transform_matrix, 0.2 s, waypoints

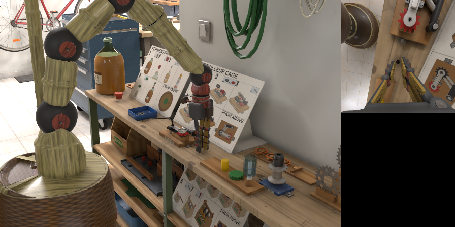R 540 130 32, 1 -1 -100, 78 63 0, 18. Base. Camera 155 -1301 708, 17 92 -35, 98 -19 -1
matrix: -0.626 0.780 0.010 0.540 0.780 0.626 -0.009 0.130 -0.013 0.003 -1.000 0.032; gripper: 0.018
base: 0.000 0.000 0.000

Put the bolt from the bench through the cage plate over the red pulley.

matrix: -0.626 0.780 0.007 0.541 0.780 0.626 -0.007 0.129 -0.010 0.001 -1.000 0.032; gripper: 0.000
